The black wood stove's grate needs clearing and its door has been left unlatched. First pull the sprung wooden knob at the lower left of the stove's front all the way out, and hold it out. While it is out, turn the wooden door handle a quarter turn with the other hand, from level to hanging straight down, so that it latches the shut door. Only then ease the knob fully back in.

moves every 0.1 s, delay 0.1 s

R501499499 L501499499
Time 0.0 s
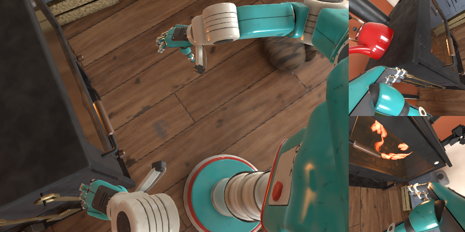C574 R501648324500600500406500533064t510492581i514569582m503570583r492570580l481569568e571622327 L474628249500600500594500467064t510508581i514431582m503430583r492430580l481431568e497609192

R500497499 L502501499500500501500
R499495498500499502500 L504503498500499502500
R496490496501497503500 L507508497499499504500
R492483494501495505500 L510513496498499507500
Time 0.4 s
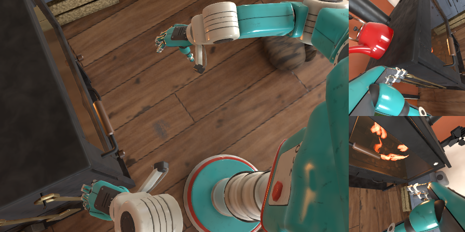C574 R500645323497600501405497530064t510492581i514569582m503570583r492570580l481569568e570621327 L476630248496600499595504468064t510508581i514431582m503430583r492430580l481431568e498609191

R489476492501493507500 L513518497496500509500
R486471491501492509500 L516523501495501511500
R485468490501491510500 L517525507494503511500
R485467489502490510500 L515525513493505510500
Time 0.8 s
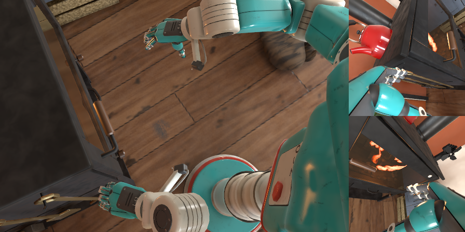C574 R494635320486599501403486520064t510492581i514569582m503570583r492570580l481569568e566620329 L481639249482598493593514465064t510508581i514431582m503430583r492430580l481431568e501616192

R485466489502490510500 L511524518491507509500
R485466489502491510500 L508523522490508509500
R486466489502491511500 L505521524489509508500
R487466488501491511500 L503519525488510508500
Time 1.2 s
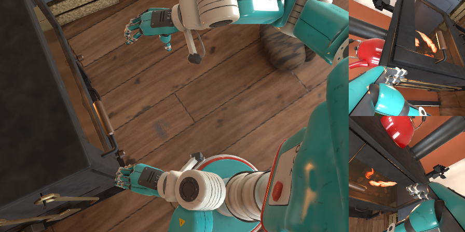C574 R487621316471596502404471506064t510492581i514569582m503570583r492570580l481569568e558618330 L484648257468593482586520453064t510508581i514431582m503430583r492430580l481431568e502622202

R487466488501491511500 L500516527488511507500
R487466488502491511500 L498515528487511507500
R488466488502491511500 L495514528486511507500e496498532
R488465487502491511500 L493512527486511507500
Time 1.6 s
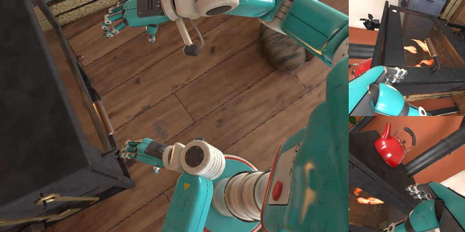C574 R480604310455589499411455491064t510492581i514569582m503570583r492570580l481569568e550615330 L482656271453583469573517434064t510508581i514431582m503430583r492430580l481431568e502624215

R489465487502492511500 L492511527486511507500
R489465487502492511500 L491510528487512508500
R490465487502491511500 L490509528487512508500
R490465486502492511500 L490507527488511508500
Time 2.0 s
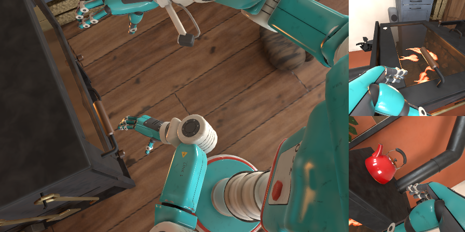C574 R475591306443582495420443480064t510492581i514569582m503570583r492570580l481569568e542610329 L478660281440571463561511421064t510508581i514431582m503430583r492430580l481431568e503622229

R491468487502493510500 L491506525490511508500
R492471488502493509500 L491505522492510508500
R494476490501494507500 L493504518494508507500e512501519
R495481492501496506500 L495503514496507506500e512502514
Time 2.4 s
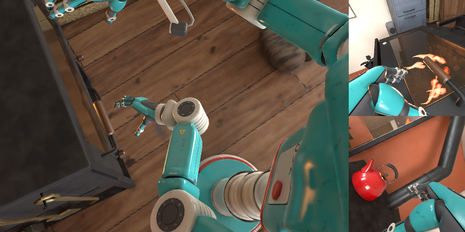C574 R471579302434574491430434471064t510492581i514569582m503570583r492570580l481569568e535605327 L474662292427559464548507413064t510508581i514431582m503430583r492430580l481431568e507621239

R497486493501497504500 L497502509497505504500e508501510
R499491495501498503500 L498500505498503502500e505501507
R500495497 L499500502499502501500e504501504
hold
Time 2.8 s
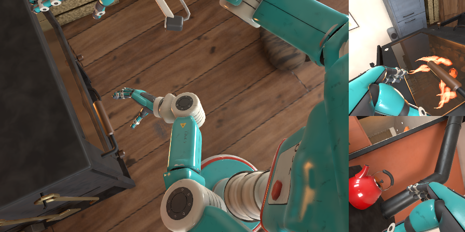C574 R469575300431571490434432468064t510492581i514569582m503570583r492570580l481569568e533603327 L472663295423554466543505410064t510508581i514431582m503430583r492430580l481431568e509622241

hold
hold
hold
R501499498 L501498498
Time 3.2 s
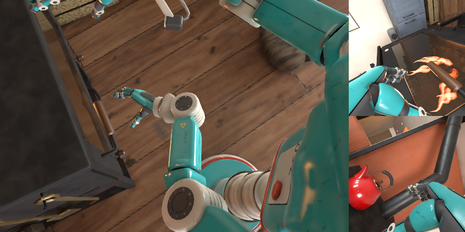C574 R469575300431571490434432468064t510492581i514569582m503570583r492570580l481569568e533603326 L473663295423554467543505410064t510508581i514431582m503430583r492430580l481431568e510622241

R502499497 L502498497
L502498497
hold
R501499498
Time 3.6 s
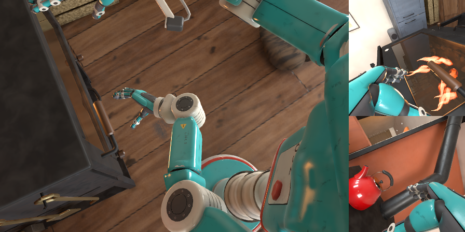C574 R470575300431571490434432468064t510492581i514569582m503570583r492570580l481569568e533603326 L473662295423554467543505410064t510508581i514431582m503430583r492430580l481431568e509622241

hold
hold
R501500498
R501503498 L501502498e501504500
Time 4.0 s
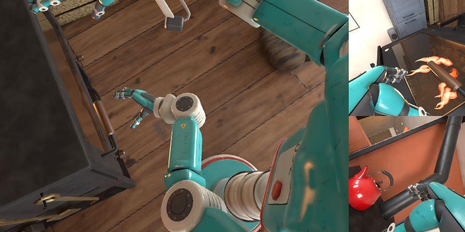C574 R470575300431571490434432468064t510492581i514569582m503570583r492570580l481569568e533603326 L473662295423554467543505410064t510508581i514431582m503430583r492430580l481431568e509622241

R501506498e499507500 L501506498e502509500
R501509499e499510500 L501510498e503514500
R501512499e499513501 L500512499e503517500
R501516498e499517501 L500515498e502520500
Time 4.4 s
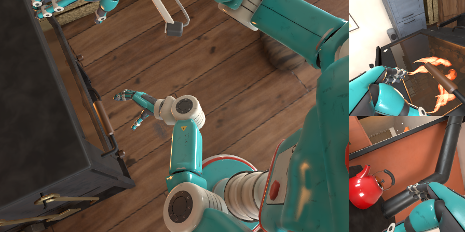C574 R470580300431571490434432469064t510492581i514569582m503570583r492570580l481569568e533607327 L473668295423554466543505410064t510508581i514431582m503430583r492430580l481431568e510628240

R501519498e499520501 L501519498e502522500
R501522498e500522501 L501522499e503524501
R501525498e501524501 L501524499e503525502
R501525499e500524501 L501524499e503524501
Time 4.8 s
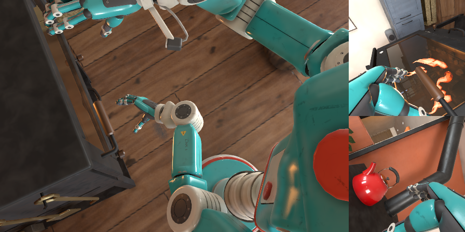C574 R469588300431571490434432468064t510492581i514569582m503570583r492570580l481569568e533617327 L473676295423554467543505410064t510508581i514431582m503430583r492430580l481431568e512638240

R501523499e499523501 L501523498e502524501
R501522498e499522501 L501522498e501524501
R501521498e498522501 L501521498e500523500
R501521498e498522501 L501520499e500523500
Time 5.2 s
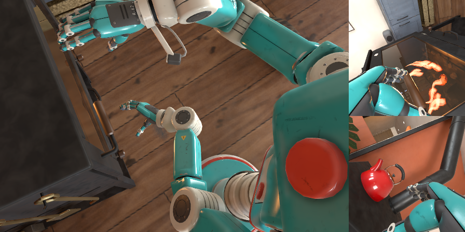C574 R469599300431571490434432469064t510492581i514569582m503570583r492570580l481569568e533626328 L473687295423554467543505410064t510508581i514431582m503430583r492430580l481431568e512649240

R501521498e498522501 L501520499e500523500
R501521499e498522501 L501521499e500523500
R501520499e497521501 L500520498e499523500
R500520498e497522501 L500520498e500523500
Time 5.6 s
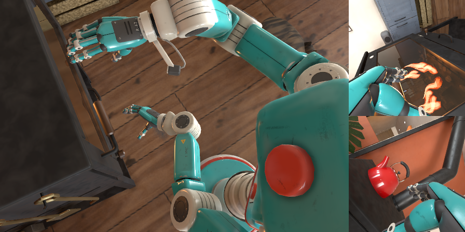C574 R469608300431571490434432468064t510492581i514569582m503570583r492570580l481569568e532635329 L473696295423554467543505410064t510508581i514431582m503430583r492430580l481431568e512659239

R500520498e498521501 L501520499e500523500
R501521499e498522501 L501521499e500523501
R501521499e498522501 L501520499e500523500
R501520499e498521501 L501520498e500523500
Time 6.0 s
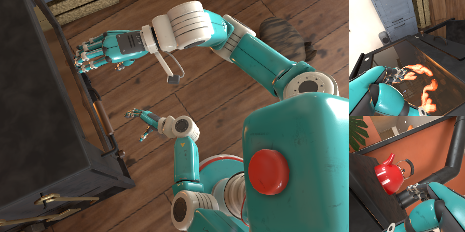C574 R469617300431571490434432468064t510492581i514569582m503570583r492570580l481569568e532645329 L473705295423554467543505410064t510508581i514431582m503430583r492430580l481431568e512669239

R501519498500500500500e497521501 L501519498e499522500
R501519498e497521501 L501519499e499522500
R501522498e498522501 L500521499e500523501
R501522499e498522501 L500521499e500523501
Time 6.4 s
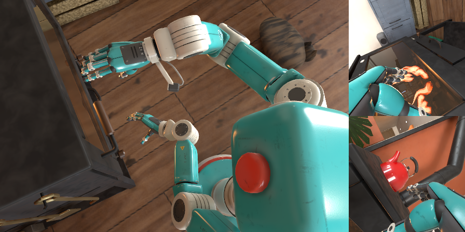C574 R469627300431571490434432469064t510492581i514569582m503570583r492570580l481569568e531654330 L473715295423554467543505410064t510508581i514431582m503430583r492430580l481431568e512679239

R501520499e497522501 L501519499e500523500
R501521499e498522501 L501521499e500523501
R501521498e498522501 L501521499e500523501
R501520498e497521501 L501519499e499523500
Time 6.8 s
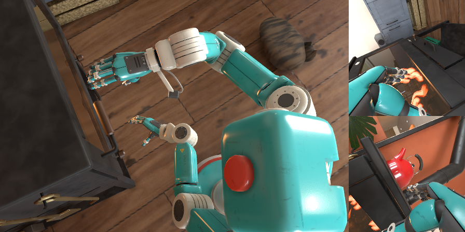C574 R469636300431571490434432469064t510492581i514569582m503570583r492570580l481569568e530663331 L473724295423554467543505410064t510508581i514431582m503430583r492430580l481431568e512689238

R501520499e497521501 L501520498e499523500
R501520499e497521501 L500520499e500523500
R501520499e497521502 L500520499e500523501
R501521498e497522502 L501520499e500523500
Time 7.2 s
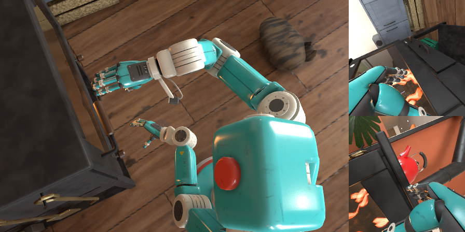C574 R469645300431571490434432469064t510492581i514569582m503570583r492570580l481569568e529672332 L473733295423554467543505410064t510508581i514431582m503430583r492430580l481431568e512700238

R500521498e497522501 L501521499e500523500
R500520499e497521501 L500520499e500523500
R501519499e497521502 L500519499e500523500
R501520499e497521502 L501520499e500523500
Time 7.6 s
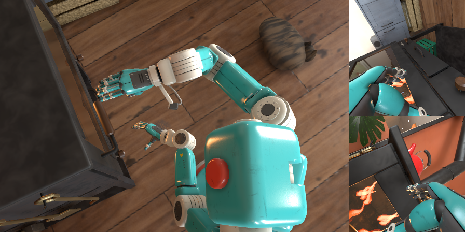C574 R469653300431571490434432469064t510492581i514569582m503570583r492570580l481569568e528681333 L473740295423554467543505410064t510508581i514431582m503430583r492430580l481431568e513710238

R501520499e497522502 L501520499e500523500
R501521498e497522502 L501520499e500523500
R501520498e497522502 L500520499e501524500
R501520499e496522502 L500520499e501524500
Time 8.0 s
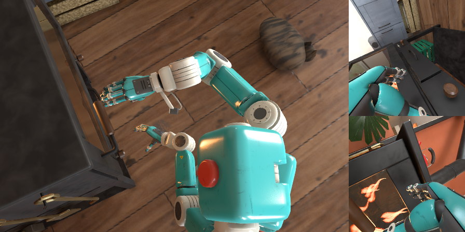C574 R469663300431571490434432469064t510492581i514569582m503570583r492570580l481569568e527690334 L473751295423554467543505410064t510508581i514431582m503430583r492430580l481431568e513720238

R501519499e496522502 L500520499e501524500
R501518498e496520502 L501518499e501524500
R502515498e495518502 L501515499e501524500
R502512499e496514502 L500512499e501519500
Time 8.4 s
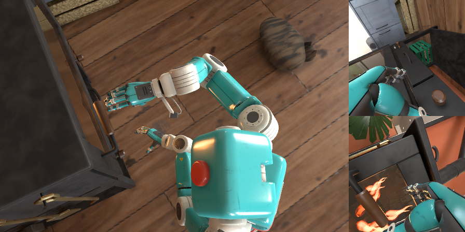C574 R469669300431571490434432469064t510492581i514569582m503570583r492570580l481569568e525698335 L473757294423554467543505410064t510508581i514431582m503430583r492430580l481431568e514731237

R501508499e498510501 L500508499e502513501
R501505499e500506501 L501504499e503507501
Le502503501
hold
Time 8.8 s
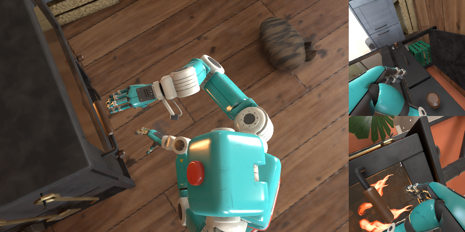C574 R470672300431571490434432469064t510492581i514569582m503570583r492570580l481569568e525700336 L473760294423554467543505410064t510508581i514431582m503430583r492430580l481431568e515735237

L500500499
hold
hold
hold
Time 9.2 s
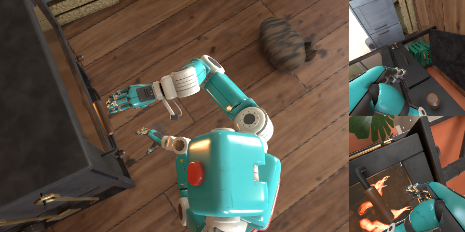C574 R470672300431571490434432469064t510492581i514569582m503570583r492570580l481569568e525700336 L473760294423554467543505410064t510508581i514431582m503430583r492430580l481431568e515735237

R498501497t500505501i500497501m500498500r500496500l500497501 L495501497t500495501i500503501m500502500r500504500l500503501
R494504496t500522503i500489503m500494501r500494500l500496502 L488503494t500478503i500511503m500506501r500506500l500504502e486497496
R488508495t500505500i500495500m500495500 L479507489t500495500i500505500m500505500e476495492
R483512494t500501499i500497499m500496500r500495500l500495502 L472509485t500499499i500503499m500504500r500505500l500505502e476494490
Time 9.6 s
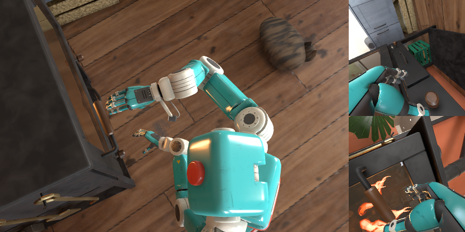C574 R467674299431571490434432469048t510505584i514562584m503565583r492565580l481565569e524702334 L468761292423554467543505410048t510495584i514438584m503435583r492435580l481435569e510734235

R482513494m500496499r500495500 L469510484m500504499r500505500e481494491
R484513495t500501500i500495499m500496500r500495500l500495502 L471510485t500499500i500505499m500505500r500505500l500505502
R487511496t500503500i500497500m500495500r500496500 L476510487t500497500i500503500m500505500r500504500
R490509496t500507500i500497500m500498500r500496500l500497501 L482509490501500500500t500493500i500503500m500502500r500504500l500504501
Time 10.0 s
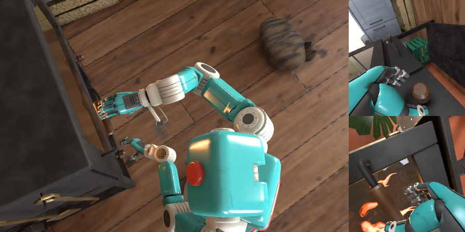C574 R460679297431572490434432469047t510502582i514559583m503560583r492559580l481560572e522705331 L455766286423554466543505410047t510498582i514441583m503440583r492441580l481440572e503732232

R494506497t501525496i500489499m500494499r500497500l500497501 L488506493t501475496i500511499m500506499r500504500
R497504498500500501500t500503500i500497500m500496500r500497500 L493503496t500497500i500503500m500504500
Rt501512498i500492500m500493500 L497501498t501488498i500508500m500507500
R500500499t500490501i500503500m500499501r500499500 Lt500509500i500497500m500501500
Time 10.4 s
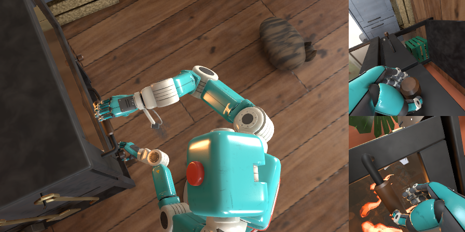C574 R457681297430571490435431469029t510515582i514552583m503555582r492555580l481557572e522706330 L452768285423555467543506410030t510487582i514448583m503446582r492445580l481443572e502731232

Lm500499500
Rt499493501i500501500m500499500r500498500l500499500 L501499499t499502500i500506500m500505500r500505500l500506500
Ri500499500 Lt499500500i500505500m500505500
Rr500498500 Lt500499500i500505500r500505500l500505500
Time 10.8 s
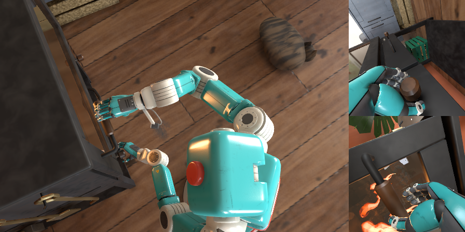C574 R457681297430571490435431469034t510509583i514553583m503553583r492554580l481556573e521706330 L452768285423555467543506410031t510491582i514451583m503450583r492448580l481448572e502731232

Rl500499500 Li500501499m500505500r500505500l500505500
Lt501492500i500506499m500502500r500507500l500506500
Lt502475493i500515496m500506498
Rl500499500 Lt505460480i499524491m500511496
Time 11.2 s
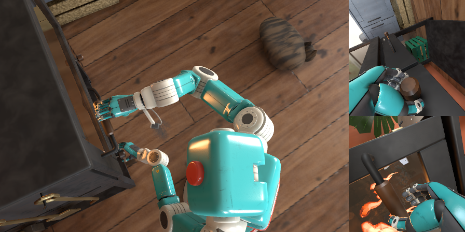C574 R457681297430571490435431469034t510509583i514553583m503552583r492553580l481555573e522706330 L452768285423555467543506410023t510485582i515452583m502452583r492456580l481455572e502731232

Lt507457467i499530485m501515493
Lt507459469
L504498502t507459466i496532482m501519492r500504500l501505500
L508498504i497533482
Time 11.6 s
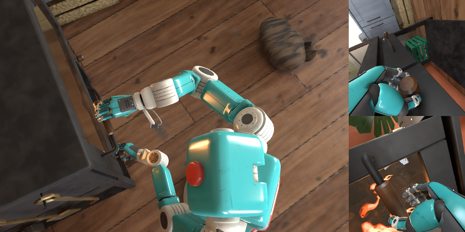C574 R457681296430571490435431469034t510509583i514553583m503552583r492553580l481554573e521706330 L452769284423555466543506410021t510483581i515452583m503452583r492458580l482457572e502731232

L515498507
L520497510l500501500
L523497512
Rt500504500i500496500m500496500r500496500l500497499 L523497512e506500509
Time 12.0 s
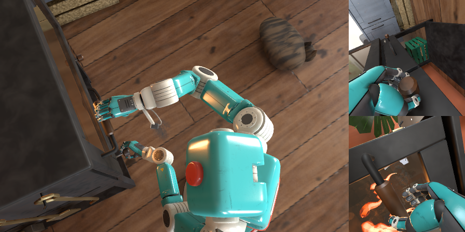C574 R457681296430571490435431469033t510509583i514552583m503552583r492553580l481554573e522706330 L459769288423554466544506410021t510482581i516452583m503452583r492460580l482460572e505732233

Rt501514497i500493499m500496499 L522497511e503499509
R501500500t500504500i500496500m500496500r500496500 L519497510e502499508
Rt500504500i500495500m500495500r500495500l500494500 L515497508e501499507
Rt500497500i500496500r500495500 L512497506e500498506
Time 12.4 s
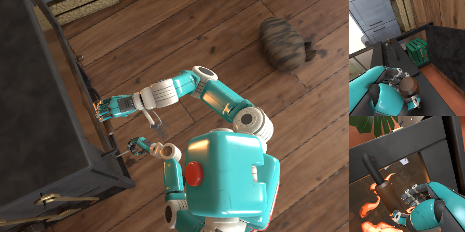C574 R457682296430571490435431469021t510516582i514547583m503547583r492548580l481550572e522707330 L463769290423554466544506410021t509482581i515452583m503451584r492460580l482460572e506732235

R501499499t500503499i500498500m500499500r500496500
Rt502521492i500490497m500495498 L509497505t509460466i497532483m500519491
Rt505536479i499481492m500490496r500497500l500498500
Rt504529485i499486494m500493497r500497500l500497500
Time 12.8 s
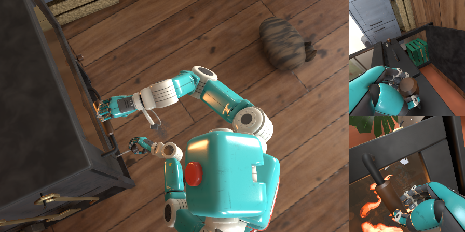C574 R457681297430571490435431469009t509522580i516541582m503541581r492543580l481545572e522706330 L464769290423554466544506410021t509482581i516452583m499451584r491459581l482460572e506732236

Rt503520491i498491496m500499500
R499502499499500499500t500484506i499509503m500506503r500502500l501501500
R500503500497500498500t500480508i500508503
R499507500492500496500r500502500
